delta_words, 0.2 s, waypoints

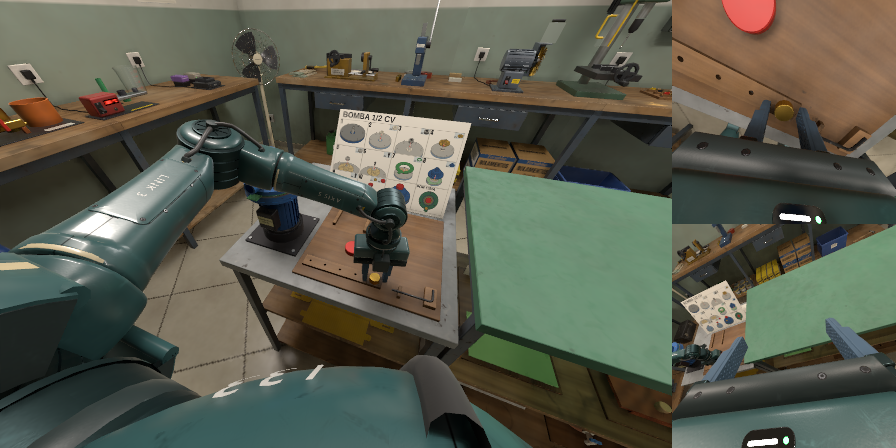R 535 15 -84, 26 50 82, 92 14 -38, 110. L 95 463 318, 0 100 1, 100 0 -10, 37. Base. Head 20 42. Camera 497, 0 68 74, 100 0 0

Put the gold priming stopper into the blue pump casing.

R right 0 L down 4 tipaway 0 B500500500 E499500
